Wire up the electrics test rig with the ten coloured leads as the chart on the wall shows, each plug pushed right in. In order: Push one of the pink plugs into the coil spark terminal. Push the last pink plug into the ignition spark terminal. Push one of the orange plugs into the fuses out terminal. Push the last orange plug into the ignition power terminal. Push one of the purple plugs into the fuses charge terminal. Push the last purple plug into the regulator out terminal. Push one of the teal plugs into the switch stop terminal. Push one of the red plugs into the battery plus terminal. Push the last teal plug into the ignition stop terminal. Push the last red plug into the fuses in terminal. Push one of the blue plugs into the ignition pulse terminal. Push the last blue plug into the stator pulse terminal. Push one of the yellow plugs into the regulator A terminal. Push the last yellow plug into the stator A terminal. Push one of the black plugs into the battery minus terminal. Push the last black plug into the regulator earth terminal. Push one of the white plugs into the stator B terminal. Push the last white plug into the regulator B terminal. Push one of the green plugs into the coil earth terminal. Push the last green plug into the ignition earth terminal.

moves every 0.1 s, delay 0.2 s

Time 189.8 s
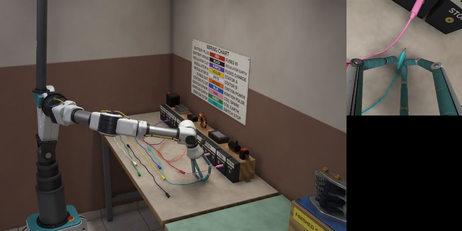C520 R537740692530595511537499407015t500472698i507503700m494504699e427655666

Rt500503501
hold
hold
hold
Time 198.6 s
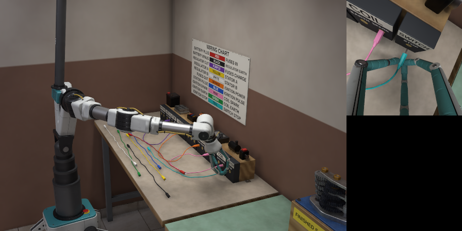C520 R560730689534593513536500407004t500482698i505501700m498502699e444657682

R509498508
R508498508500500499500
R503500504501500495500t500521493i469483482m528483484
R498502499503500492500t500524491i465481479m532482481
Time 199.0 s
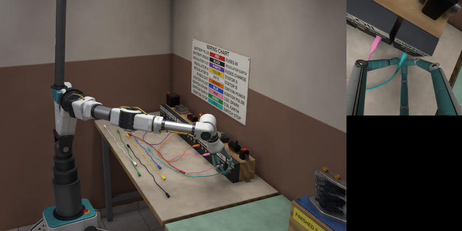C520 R563730691533593513535500406004t500482698i504501700m497502699e447657686

R495501498503500492500t500527489i463479476m536480478
R496500498t500529489i461478475m537479477
Re500499499
Rt500525491i464480478m533481480
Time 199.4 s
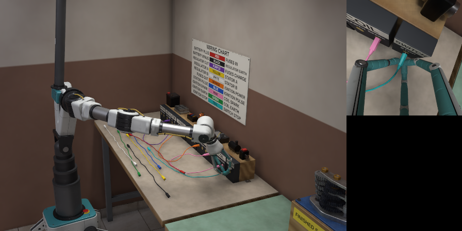C520 R563731691540591515535500406004t500482698i504501700m498502699e445658683

Rt500528489i461478475m536479477
Rt500521493i468483482m529483484
Rt500522492i467482481m530482482
Rt500525491i464480478m533480480
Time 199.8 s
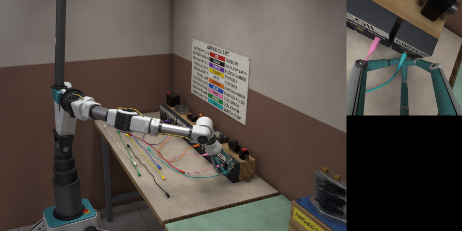C520 R563731691540590515535500406004t500482698i504501700m497502699e443658681

Rt500492500i503503500m495503501
Rt500489500
Rt500489500
Rt500495501m498501500
Rt500501501
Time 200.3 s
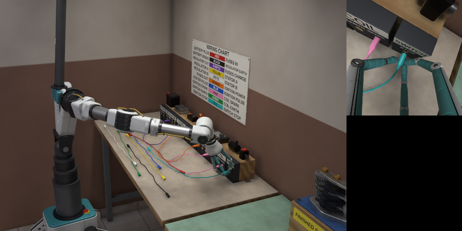C520 R564731691540590515535500406014t500474698i506503700m494504700e443658681

hold
Rt500502501
hold
hold
hold
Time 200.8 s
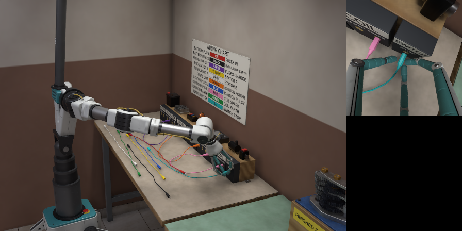C520 R563731691540590515535500406016t500473699i507504700m493504699e443658681

R494498502497508505500t500502500i497498499m502499500
R491498503495515511500t500505500i495497499m504498500
R490497504493520515500m504498500
R490496503493521516500t500505500m504498500
R491496502494515512500t500505500i499500499
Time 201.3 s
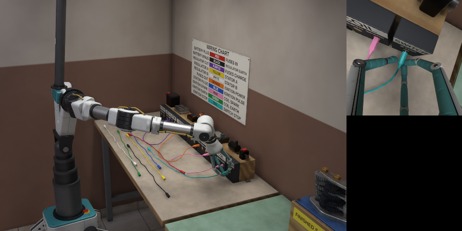C520 R562732691535593509526500404011t500477699i505503700m494503700e445656683

R493496501497509507500t500505500i499500499
R495497501t500505500
Rt500505500i499500500
Rt500501500
